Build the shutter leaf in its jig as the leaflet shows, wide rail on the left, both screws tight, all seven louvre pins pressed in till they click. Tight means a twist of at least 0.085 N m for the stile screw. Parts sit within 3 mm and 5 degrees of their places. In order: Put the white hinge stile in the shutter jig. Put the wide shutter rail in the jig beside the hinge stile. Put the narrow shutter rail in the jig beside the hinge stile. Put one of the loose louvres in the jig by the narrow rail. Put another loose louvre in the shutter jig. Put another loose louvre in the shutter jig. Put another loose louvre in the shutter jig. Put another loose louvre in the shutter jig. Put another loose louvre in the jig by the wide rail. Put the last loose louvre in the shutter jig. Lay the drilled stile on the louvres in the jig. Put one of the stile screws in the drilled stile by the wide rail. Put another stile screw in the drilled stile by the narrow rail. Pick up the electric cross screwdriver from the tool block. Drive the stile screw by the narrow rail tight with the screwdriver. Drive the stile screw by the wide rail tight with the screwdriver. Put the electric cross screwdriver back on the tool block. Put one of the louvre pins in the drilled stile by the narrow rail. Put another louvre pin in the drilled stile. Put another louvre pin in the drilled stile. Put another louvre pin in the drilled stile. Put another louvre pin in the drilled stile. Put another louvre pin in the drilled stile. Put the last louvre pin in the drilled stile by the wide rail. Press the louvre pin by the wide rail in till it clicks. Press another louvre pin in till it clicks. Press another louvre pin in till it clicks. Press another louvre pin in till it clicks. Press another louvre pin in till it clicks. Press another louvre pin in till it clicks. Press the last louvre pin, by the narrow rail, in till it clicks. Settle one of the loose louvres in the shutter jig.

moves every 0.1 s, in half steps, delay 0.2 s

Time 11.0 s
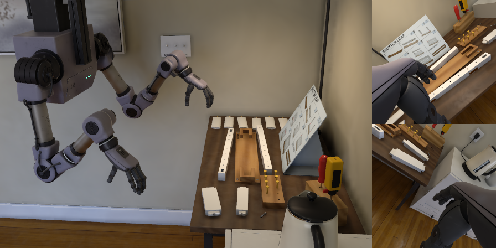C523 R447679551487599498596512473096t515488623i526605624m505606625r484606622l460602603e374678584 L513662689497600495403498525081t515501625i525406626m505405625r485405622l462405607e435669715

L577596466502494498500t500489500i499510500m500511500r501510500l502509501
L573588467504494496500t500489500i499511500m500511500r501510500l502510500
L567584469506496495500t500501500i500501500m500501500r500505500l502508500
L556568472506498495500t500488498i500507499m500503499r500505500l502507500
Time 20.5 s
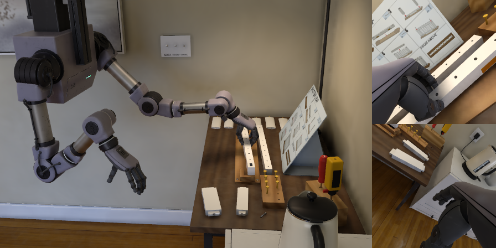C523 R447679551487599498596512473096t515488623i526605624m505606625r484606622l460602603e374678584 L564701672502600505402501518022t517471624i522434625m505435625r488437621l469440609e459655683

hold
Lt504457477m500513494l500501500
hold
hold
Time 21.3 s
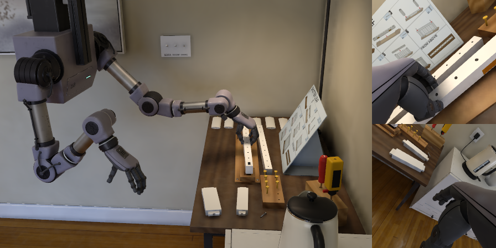C523 R447679551487599498596513473096t515488623i526605624m505606625r484606622l460602603e374678584 L564700672502600505402501519022t515471624i522434625m505435625r488436622l469441609e459655683

L498500500
L500498500500502500500
hold
hold
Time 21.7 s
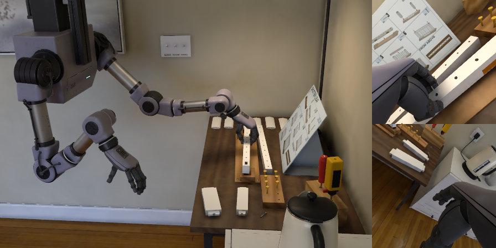C523 R447679551487599498596513473096t515488623i526605624m505606625r484606622l460602603e374678584 L564699673502600506403501523022t515471624i522434625m505435625r488436622l469441609e460655683

hold
L500498500500496500500
L500500498500492500500
hold
L500502498
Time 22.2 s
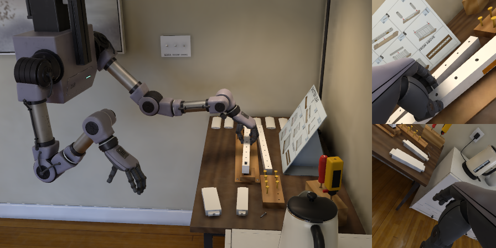C523 R447679551487599498596512473096t515488623i526605624m505606625r484606622l460602603e374678584 L564699673502600506403501523022t515471624i522434625m505435625r488436622l469441609e460655683

hold
hold
hold
L502500500
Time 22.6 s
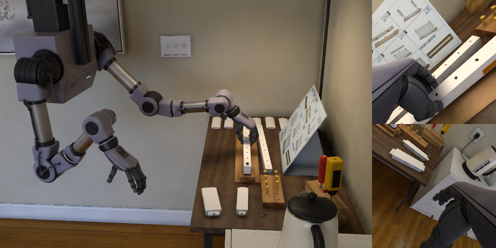C523 R447679551487599498596513473096t515488623i526605624m505606625r484606622l460602603e374678584 L564700672502600506402501520022t515471624i522434625m505435625r488436622l469441609e459655683

L502502500500500498500
L502504500
L500504500
L500504500
L500504500
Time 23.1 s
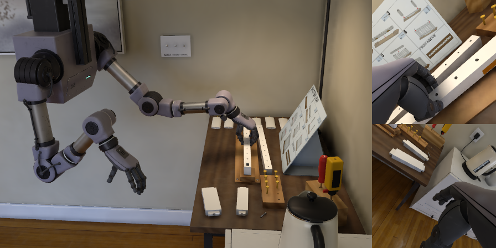C523 R447679551487599498596513473096t515488623i526605624m505606625r484606622l460602603e374678584 L564701672503600506402501520022t515471624i522434625m505435625r488436622l469441609e459655683

L500506500
L500506500
L500506500
L500508500
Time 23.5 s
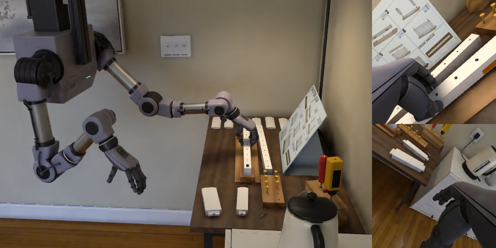C523 R447679551487599498596513473096t515488623i526605624m505606625r484606622l460602603e374678584 L564702672503600506402501520022t515471624i522434625m505435625r488436622l469441609e459655683

L500510500
L502512500
L502510502t506457478m500514494l500499500
L500510502
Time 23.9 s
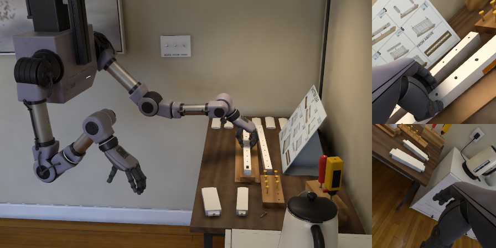C523 R447679551487599498596513473096t515488623i526605624m505606625r484606622l460602603e374678584 L564704672503600506402501520022t515471624i522434625m505435625r488436622l469441609e459655683

L500508500
hold
L500504500
hold
hold
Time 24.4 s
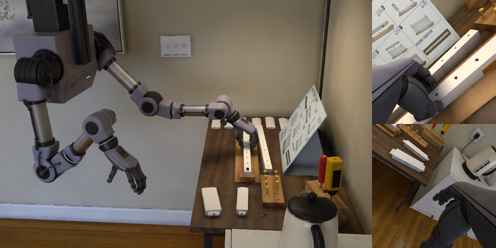C523 R447679551487599499596513473096t515488623i526605624m505606625r484606622l460602603e374678584 L564706673503600506402502520022t515471624i522434625m505435625r488436621l469440609e459655683

hold
Rr500495501
Rr502472499l503485506
Rr505441477l510454501
Rr504442451l513438477
Rr502467452l509454453
Rr500492468
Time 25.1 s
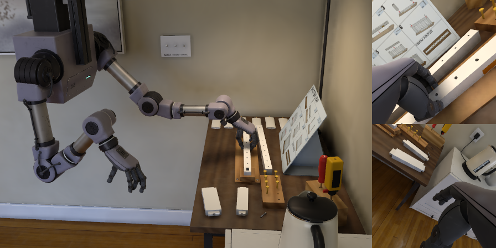C523 R447679551487599499596513473096t515488623i526605624m505606625r488559611l467569609e374678584 L564706673503600506402502520022t515471624i522434625m505435625r488436621l469440609e459655683

hold
Rr500500494l500500495
Rr500500498l500501496 L500498500
hold
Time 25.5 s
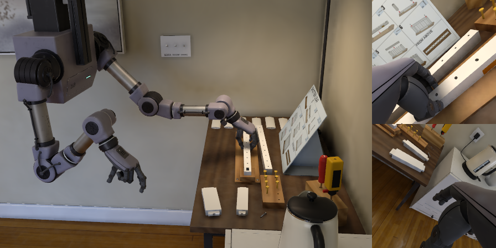C523 R447679551487599498596512473096t515488623i526605624m505606625r489540568l473537563e374678584 L564706673503600506402502520022t515471624i522434625m505435625r488436621l469440609e459655683

hold
hold
R525508508504496498500t500502501i500498501m500498500 L502500500t504468487i498520493m500510496r500504499l500501500
R552516515510492497500t500505501i499495501m500494500 Lt501490498i500506499m500503499r500501500
R577522522516490494500t500508501i499492501m500491500 Lt500501500i500499500m500499500r500499500l500499500
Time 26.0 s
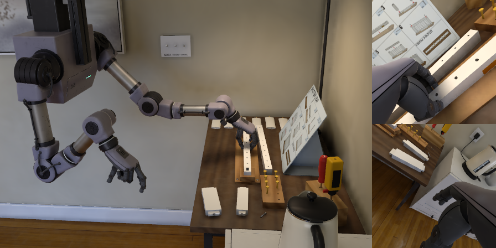C523 R447679551487599499596513473096t515488623i526605624m505606625r489540566l473538560e374678584 L564706673503600506402501520022t515471624i522434625m505435625r488436621l469440609e459655683

R589526525518490494500t500510501i499491500m500490500
R600530530520488494500t500511500i499490500m500490500 Lt500500499i500499500m500499500r500499500l500498500
R610532533521486492500t500508500i499494500m500495500 Li500499500m500499500r500498500l500498500
R612534533521486490500t500513501i500495501m500493500r500500499l500500499 Lt500502500i500497500m500497500r500496500l499496500
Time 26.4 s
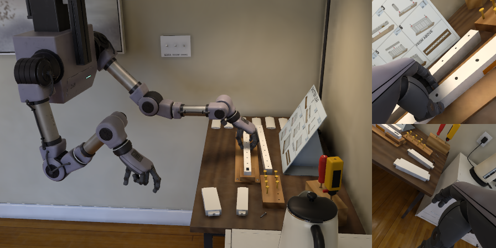C523 R461683556489599507597512481086t515496624i525597626m505597625r489540566l473538560e384677585 L564706672503600506402501520026t515474624i522433626m505434625r488435622l469440609e459655683

R612534533521486492500t500501500i500500499m500499500r500500499l500501500 Lt500507500i501493500m500493500r499493500l498491500
R612534535521488492500t500501500i500497500m500496500r500500499l500500501 Lt500510500i501491500m500491500r499491500l497486500
R612532535521488490500t500514499i500494500m500493499r500500499l500500499 L500500500t500507500i501494500
R604532534519488490500t500499500i500499500m500499500r500500501l500499500 Lt500502500i500498500m500498500
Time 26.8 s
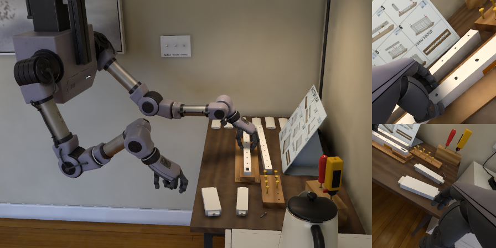C523 R485690563492597522599510493066t515508625i524589626m505589625r489540566l473538559e398674585 L564706672503600506402501520032t515476624i523429626m505430625r487431622l468435609e459655683

R598530532517490490500t500506500i500495500m500496500r500500501 L498498500i500501500
R583524530515494492500t500492500i500502500m500502501l500500501 L500480500
R565518524511496493500i500501500m500501500 L498460500
R544514516508496495500 L488440501
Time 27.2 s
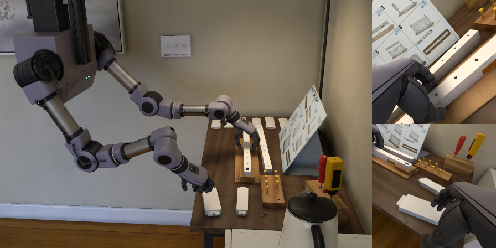C523 R507697571495593535600504503060t515511625i524586626m505586625r489540566l473537559e413668583 L564706672503600506402501520044t515482624i523424626m505425625r487424622l466424609e459655683

R527510509506498495500 L472428505502500500500
R515506505 L439436514502502502500
R508504503502500498500 L404452522503502506500
L382470528503504508500
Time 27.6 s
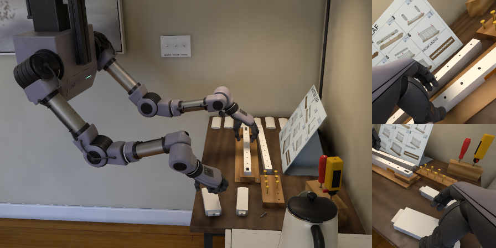C523 R518699575497591542600501506065t515507625i524587626m505587625r489540566l473538560e421663582 L562694673503600506402502520043t515482624i523424626m505425625r487424622l466424609e457657683

L374480529503504508500
R500500498 L372484529503504508500
L372484529501502508500
L372482529499502510500
